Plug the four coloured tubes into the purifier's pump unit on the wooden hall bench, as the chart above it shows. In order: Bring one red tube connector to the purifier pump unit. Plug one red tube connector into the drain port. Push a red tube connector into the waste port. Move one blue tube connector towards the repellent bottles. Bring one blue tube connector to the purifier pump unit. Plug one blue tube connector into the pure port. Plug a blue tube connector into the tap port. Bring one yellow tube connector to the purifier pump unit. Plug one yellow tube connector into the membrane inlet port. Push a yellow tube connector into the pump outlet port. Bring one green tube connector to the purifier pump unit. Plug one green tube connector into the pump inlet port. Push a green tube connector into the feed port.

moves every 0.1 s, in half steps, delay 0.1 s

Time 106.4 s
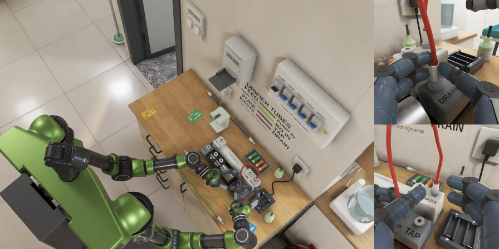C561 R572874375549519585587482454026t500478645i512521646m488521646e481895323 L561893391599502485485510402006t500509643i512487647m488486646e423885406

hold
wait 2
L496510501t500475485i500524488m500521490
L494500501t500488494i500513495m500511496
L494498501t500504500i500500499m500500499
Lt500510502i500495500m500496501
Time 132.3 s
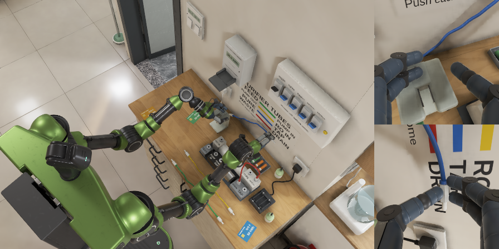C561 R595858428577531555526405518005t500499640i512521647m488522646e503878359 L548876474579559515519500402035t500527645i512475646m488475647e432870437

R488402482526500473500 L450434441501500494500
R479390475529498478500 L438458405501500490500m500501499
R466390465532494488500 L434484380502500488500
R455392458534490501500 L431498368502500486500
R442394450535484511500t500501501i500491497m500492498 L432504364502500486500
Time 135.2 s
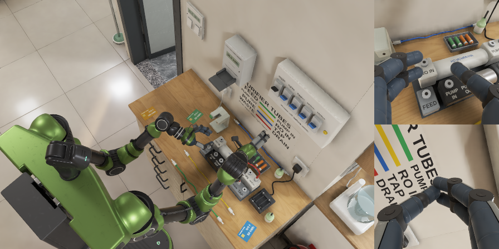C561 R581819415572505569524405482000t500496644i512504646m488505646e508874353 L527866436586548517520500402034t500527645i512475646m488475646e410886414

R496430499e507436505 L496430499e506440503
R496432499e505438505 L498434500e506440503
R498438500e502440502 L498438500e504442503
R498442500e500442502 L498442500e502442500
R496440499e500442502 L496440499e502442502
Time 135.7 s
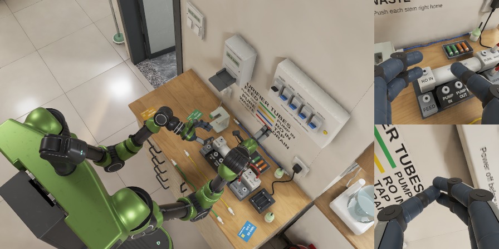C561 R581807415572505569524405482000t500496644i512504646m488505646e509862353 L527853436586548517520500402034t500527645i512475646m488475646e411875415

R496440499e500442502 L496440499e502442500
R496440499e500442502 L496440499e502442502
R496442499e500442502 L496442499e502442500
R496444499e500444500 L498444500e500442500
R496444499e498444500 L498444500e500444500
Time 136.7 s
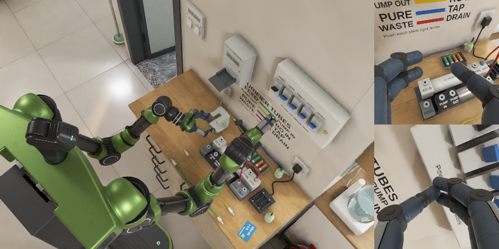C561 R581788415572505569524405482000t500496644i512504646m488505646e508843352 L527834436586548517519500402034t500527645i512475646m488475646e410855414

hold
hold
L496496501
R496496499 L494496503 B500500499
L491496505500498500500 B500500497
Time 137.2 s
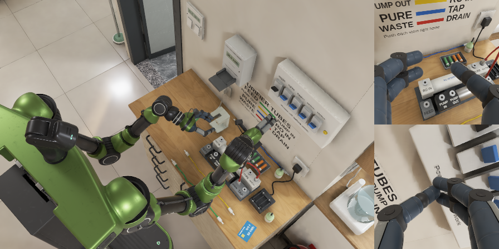C561 R581788415572505569524405482000t500496644i512504646m488505646e508843352 L527834436586548517519500402034t500527645i512475646m488475646e410855414

L489498509 B500500495
L488498511500496500500 B500500494
Rt500502500 L486498514 B501499493
L481498518500496500500 B501499492
L479498521500494500500 B501499491
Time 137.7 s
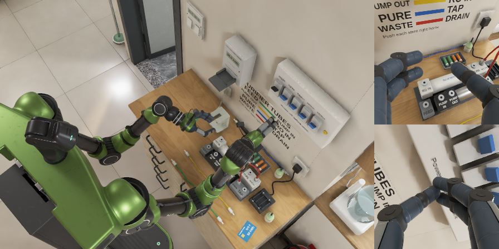C561 R583787411573505568523405482000t500496645i512504646m488505646e509843350 L528834436586548517519500402034t500527645i512475646m488475646e411856415

Ri500498499 L477498523 B500499489
L474498527500494500500 B500499488
Rt500501499 L472498528500494500500 B501500487
L469498532500492500500 B501499485
L469498536500490500500 B501499484
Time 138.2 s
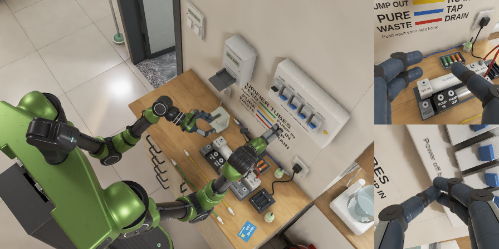C561 R587787402577505564523405480000t500496644i512504646m488506646e509843345 L528834435586548516519500402034t500527645i512475646m488475646e412857415

L467498536500490500500 B501499483
L465498538500490498500 B501499482
L462498541500490498500 B501499481
L460500543500490500500 B501499481
L457498547500490500500 B501498480
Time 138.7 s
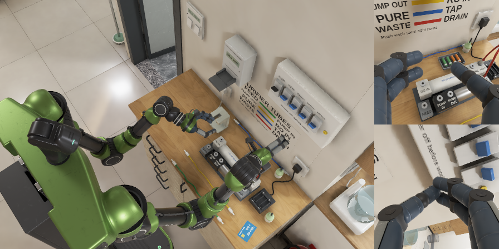C561 R591787389581505559521405479000t500496644i512504646m488506646e510843338 L528834435586548516518500402034t500527645i512475646m488475646e413858415

L457498549500488500500 B501498479
L457500549500488500500 B501499478
L455498550500488500500 B501499477
L453498552500488500500 B501498477
L450498554500486500500 B501498476
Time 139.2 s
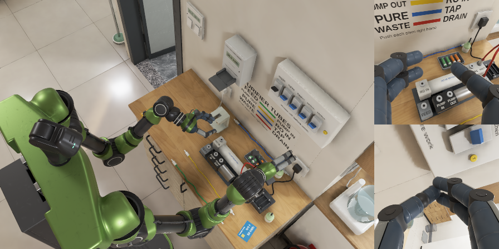C561 R595787373585505552519405477000t500496644i512504646m488506646e510843328 L529834434586548515518499402034t500527645i512475646m488475646e415859414

L450500554502486500500 B501499476
L450498556502486500500 B501499475
L450498558500486500500 B502498475
L450498558500486500500 B502498475
L452500556500486500500 B501498476
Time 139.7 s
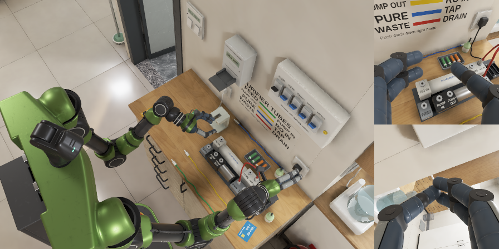C561 R597787355590505544517405476000t500496644i512504646m488506646e509843318 L529833434586548516518500402034t500527645i512475646m488475646e416861413

L450500556500486500500 B501498475
L448498556500486500500 B501498475
L450498556500486500500 B501499475
L450498556500486500500 B501499476
L452498558500486500500 B502498476
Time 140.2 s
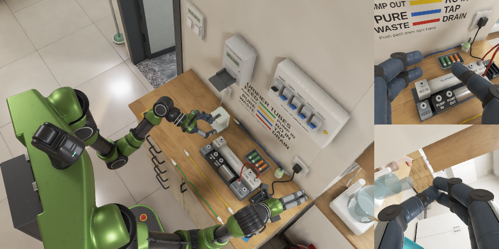C561 R598787337594505535515405474000t500496644i512504646m488506646e506843309 L529834434586548515518500402034t500527645i512475646m488475646e418862412

L452500556500486500500 B502498476
L454500554500486500500 B501499477
L455500552500488500500 B501499477
L453496552500488500500 B501498478
L455498550500488500500 B501498478
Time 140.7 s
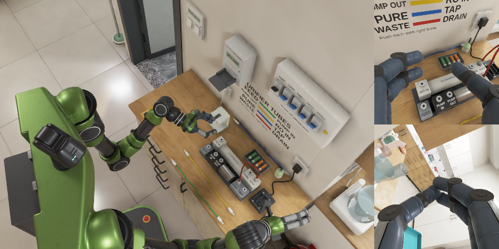C561 R598787320596505527512405473000t500496644i512504646m488506646e504843300 L529834434587548515518499402034t500527645i512475646m488475646e420862410

L457500547502488500500 B501499479
L460500545502488500500 B501499480
L462500545500488500500 B501499481
L462498543500490500500 B501499482
L464498542500490500500 B501499483
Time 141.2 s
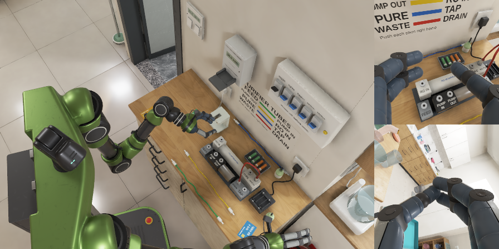C561 R596787305598505519510405472000t500496644i512504646m488506646e501843292 L529834434586548516518500402034t500527645i512475646m488475646e422863408

L466498540500490500500 B501499484
L469500536500492500500 B501499485
L469500532500492500500 B501499486
L472500530500492500500 B500499488
L474498527 B500499489
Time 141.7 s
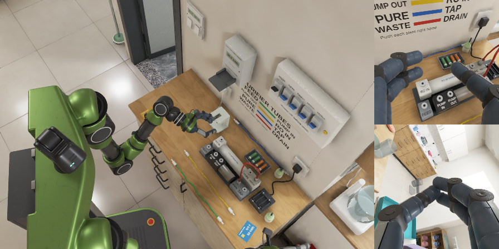C561 R594787295599505514509405472000t500496644i512504646m488506646e498843287 L528834435586548516518500402034t500527645i512475646m488475646e423863405

L476498525500494500500 B501499490
L481498522500494500500 B501499491
L485500518 B500500493
L486500516500496500500 B500500494
L486498514 B500500495
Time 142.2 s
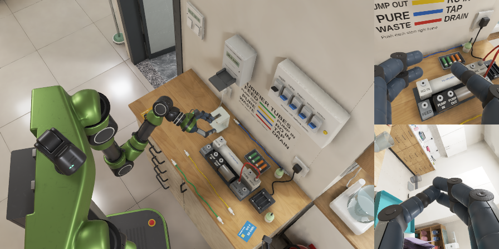C561 R593788289599505511508405471000t500496644i512504646m488506646e497843284 L528834435586548516519500402034t500527645i512475646m488475646e424863404

L488498511 B500499497
L493498505500498500500 B500500498
hold
hold
Ri500499499
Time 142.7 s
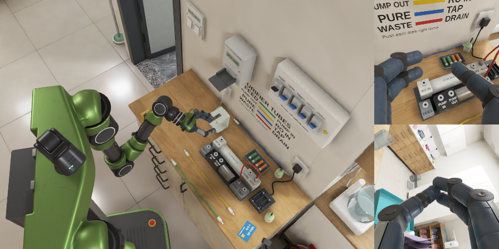C561 R593787287599505510508405471000t500496644i512504646m488506646e496843283 L528834435586548517519500402034t500527645i512475646m488475646e424863404

hold
Ri500499500
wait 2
R482528532509496507500t500499500i500500499m500501500 L509514511511504510500
R465556564518490515500t500492501i500507500m500507500 L521528521522510517500
R451580590528486520500t500482501i500517500m500515500 L532540531529514524500
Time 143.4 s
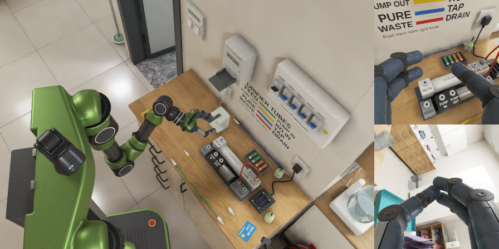C561 R591791291599507512511406468000t500495644i512505646m488507646e494845285 L529835437585550517517505402034t500527645i512475646m488475646e426863406

R448588600531484522500t500479501i500521501m500518501 L536546533533516527500
R446590602531484526500 L538548533532516529500
R446592600530482528500m500508500 L536548533534516529500
R446590598530482532500i500503500 L536546531534514529500
R447588596528480534500 L536546531535514527500
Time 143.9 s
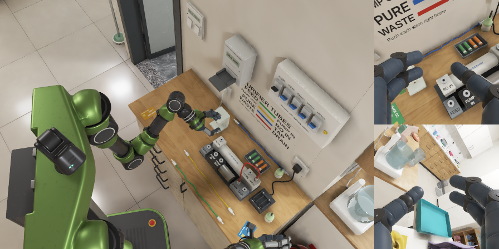C561 R581809311594521526531418452034t500474645i512525647m488524647e482853291 L536845444576561521504529404034t500527645i512475646m488475646e437861412

R449586596525480536500 L536546531535512525500
R449586596525480536500 L536548531535510521500
R451586594523480535500 L536548531538510519500
R449586594523480535500 L536548531538510519500
R449588596526480534500 L536548531538510519500
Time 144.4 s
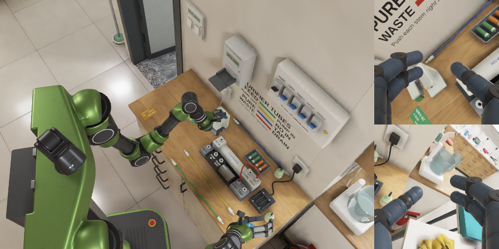C561 R571827331583537542556438445034t500474645i512525647m488525646e473857294 L544855450569566532490551415034t500527645i512475646m488475646e445859414

R448590598528482534500 L536548531537512521500
R448592600530482532500 L534548529537512523500
R446592600530482532500 L534546529537514525500
R446594598530482532500 L534546529535514527500
R446594598530482532500 L534542529532514529500
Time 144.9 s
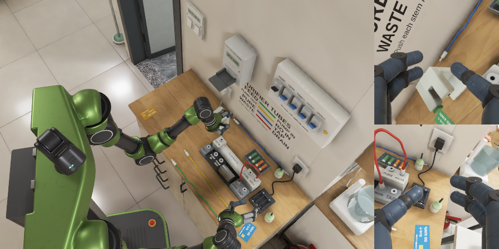C561 R560846351567544559574464443034t500474645i512525647m488525646e463860296 L551865457561567543474568432034t500527645i512475646m488475646e452857415

R448594600530482532500 L533542527532514531500
R448594600530482532500 L533544527530514532500
R448594600528482532500 L533544527528514534500
R449590594526484530500 L533548527524512533500
R463564568519488521500 L529556522516510534500
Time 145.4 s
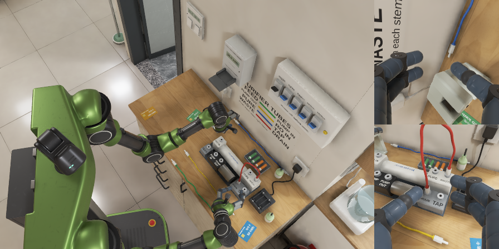C561 R550865372549544575585493448034t500474645i512525647m488525646e457861298 L558875463551570551452572449034t500527645i512475646m488475646e462853416

R477536537 L526566520505508535500
R490514513505496505500 L522576517495504536500
L520586513485500536500
L518596513477496535500
R498498500 L515596510473494533500
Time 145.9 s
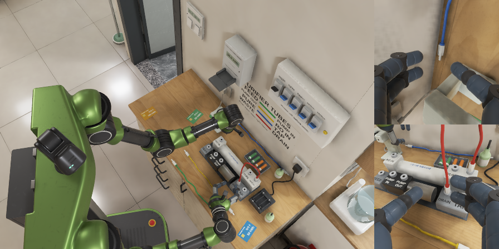C561 R547870377545542579587500451034t500474645i512525647m488525646e457861298 L563891466533582547435556449034t500527645i512475646m488475646e475844421

L507572505477496523500
hold
hold
L496502497498500502500
hold
